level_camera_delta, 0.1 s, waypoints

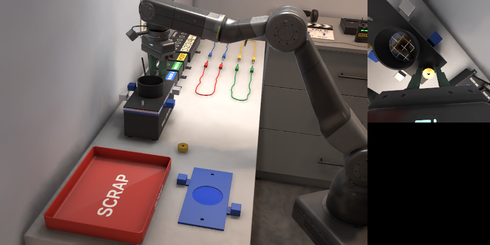R -57 515 1219, 0 100 0, -62 0 78, 37. Base. Camera 1483, 2 48 88, 100 -5 0

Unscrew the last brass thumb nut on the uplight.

R501500500500512500500 B500500500
